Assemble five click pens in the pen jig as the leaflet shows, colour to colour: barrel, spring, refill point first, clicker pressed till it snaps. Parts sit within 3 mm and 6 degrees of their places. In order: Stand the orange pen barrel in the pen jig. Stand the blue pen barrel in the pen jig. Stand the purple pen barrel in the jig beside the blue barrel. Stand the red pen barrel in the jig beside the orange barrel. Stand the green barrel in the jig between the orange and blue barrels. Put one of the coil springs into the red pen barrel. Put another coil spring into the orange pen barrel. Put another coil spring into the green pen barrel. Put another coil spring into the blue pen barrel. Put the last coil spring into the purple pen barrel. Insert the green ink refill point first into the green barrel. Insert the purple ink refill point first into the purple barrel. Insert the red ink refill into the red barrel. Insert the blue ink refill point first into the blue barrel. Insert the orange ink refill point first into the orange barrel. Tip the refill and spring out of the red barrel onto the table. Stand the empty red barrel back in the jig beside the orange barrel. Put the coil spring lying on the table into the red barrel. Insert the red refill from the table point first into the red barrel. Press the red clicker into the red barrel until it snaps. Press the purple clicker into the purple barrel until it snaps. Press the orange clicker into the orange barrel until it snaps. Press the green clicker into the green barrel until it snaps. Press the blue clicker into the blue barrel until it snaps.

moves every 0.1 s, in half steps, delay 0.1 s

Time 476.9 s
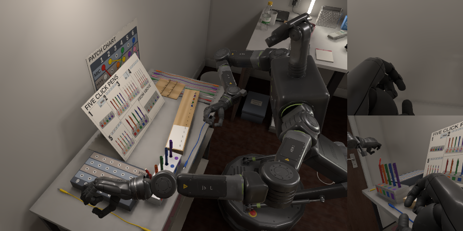C545 R544711448485545412412454492004t517533606i518561608m506543574r490540566l479539560e572700571 L442670331435551444576541450008t517469607i518437608m507457574r490460566l479461560e571654344

L505516507524478475500
L511516512524478475500
L514516518524480473500
L517516525522480473500
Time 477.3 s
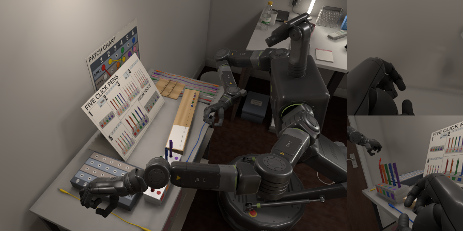C545 R544711448485545412412454492004t517533606i518561608m506543574r490540566l479539560e572700571 L444674332454570445589534468008t517469607i518437608m507457574r490460566l479461560e566651348

L520514531522482471500
L523512536524484471500
L527510540524486469500
L530512545524488469500
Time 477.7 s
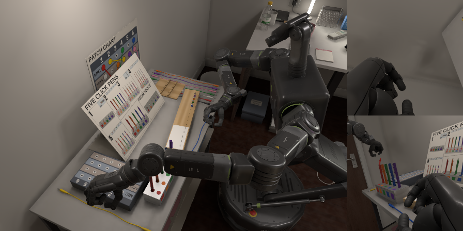C545 R544711448485545412412454492004t517533606i518561608m506543574r490540566l479539560e572700571 L449678339475585454597519484008t517469607i518437608m507457574r490460566l479461560e562648352

L533508551523490467500
L537506554523490467500
L540502560523492467500
L544500563523494467500e480482530
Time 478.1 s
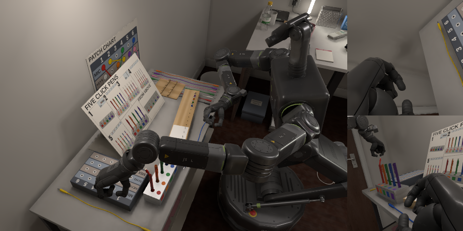C545 R544711448485545412412454492004t517533606i518561608m506543574r490540566l479539560e572700571 L456681349499594467600499492008t517469607i518437608m507457574r490460566l479461560e558646357

L546494565521496465500
L548488565521498465500
L551486570521498465500
L550486565519500466500
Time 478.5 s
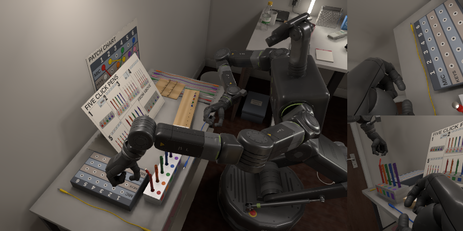C545 R544711448485545412412454492004t517533606i518561608m506543574r490540566l479539560e572699571 L466680362522596482597476493008t517469607i518437608m507457574r490460566l479461560e555643363

L546486559516502470500
L536492543513502476500
L524508528508500485500
L512518514
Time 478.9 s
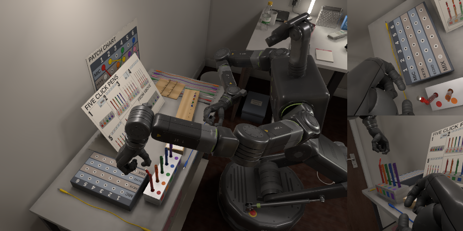C545 R544711448485545412412454492004t517533606i518561608m506543574r490540566l479539560e572700571 L474679373540591491591460488008t517469607i518437608m507457574r490460566l479461560e552642367

hold
hold
L504496503500500500500
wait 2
L506504503
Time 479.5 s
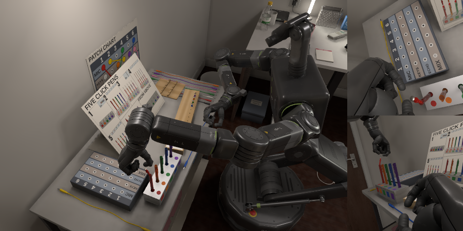C545 R544711448485545412412454492004t517533606i518561608m506543574r490540566l479539560e572699571 L475681374541591492590458489008t517469607i518437608m507457574r490460566l479461560e552643366

L510514503
L512518502e508502487
L512518500
L512516500500500500500
